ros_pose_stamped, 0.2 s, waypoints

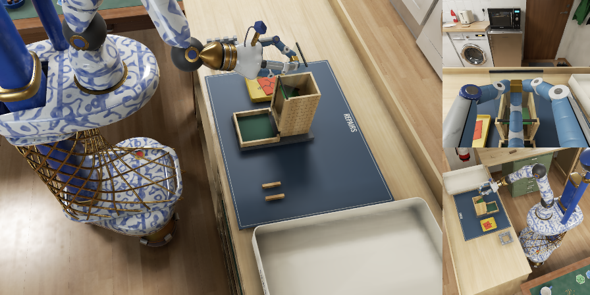R 546 -249 1123, 96 0 -27, -14 -86 -49, 10, tips 0 -17 145, 14 8 145, -5 2 145. Base. Camera 249 -862 1769, 11 53 -84, 98 -20 1
pose: {position: {x: 0.5455, y: -0.2487, z: 1.1230}, orientation: {x: -0.769, y: 0.210, z: -0.583, w: 0.157}}
gripper: {position: 0.0095}
thumb: {thumb_x: 0.0000, thumb_y: -0.0166, thumb_z: 0.1453}
index: {index_x: 0.0143, index_y: 0.0083, index_z: 0.1453}
middle: {middle_x: -0.0046, middle_y: 0.0023, middle_z: 0.1453}
base: {forward: 0.0000, left: 0.0000, turn_left: 0.000}

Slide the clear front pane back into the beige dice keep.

pose: {position: {x: 0.5341, y: -0.2500, z: 1.1215}, orientation: {x: -0.731, y: 0.200, z: -0.631, w: 0.169}}
gripper: {position: 0.0000}
thumb: {thumb_x: 0.0000, thumb_y: -0.0065, thumb_z: 0.1403}
index: {index_x: 0.0042, index_y: -0.0009, index_z: 0.1391}
middle: {middle_x: 0.0009, middle_y: -0.0011, middle_z: 0.1420}
base: {forward: -0.0007, left: 0.0002, turn_left: 0.000}
